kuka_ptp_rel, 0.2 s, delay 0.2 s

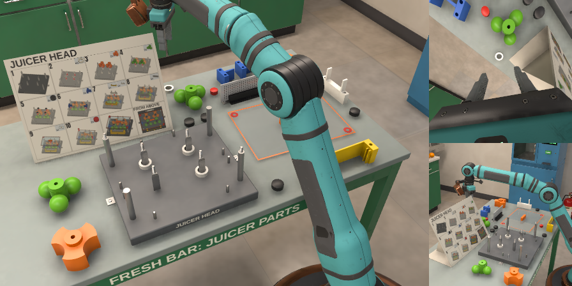R joints -11 27 57 0 96 -41, 902 158 201, 0 0 -100, -79 62 0, 58. Base. Camera -253 559 884, 66 -32 -68, -45 -89 -1

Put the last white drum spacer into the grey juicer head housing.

PTP_REL {A1 0.03, A2 0.15, A3 5.04, A4 0.00, A5 -5.19, A6 -0.01}
